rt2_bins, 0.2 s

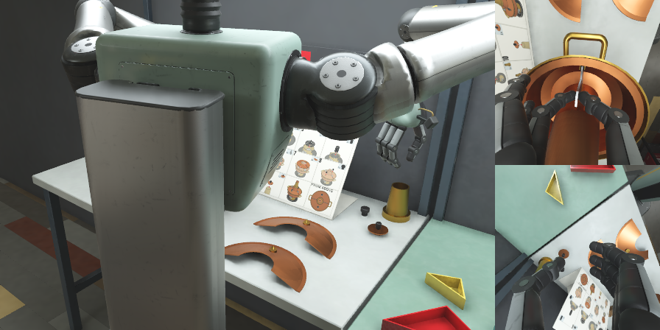R 461 -326 324, 1 1 -100, -69 73 0, 38, tips 0 -29 145, 23 27 146, 0 27 146, -23 27 147. L 546 230 212, 11 -6 -99, -95 30 -12, 1, tips 0 10 145, 23 -78 145, 0 -8 147, -23 -78 145. Base. Camera -624 -351 748, 85 34 -40, 37 -93 1

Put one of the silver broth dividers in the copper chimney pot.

0 128 128 128 128 128 128 179 128 128 128 128 128 128 128 128 128 128 128 128 128 128 130 128 128 128 246 128 131 128 128 126 127 128 125 129 128 127 127 128 128 128
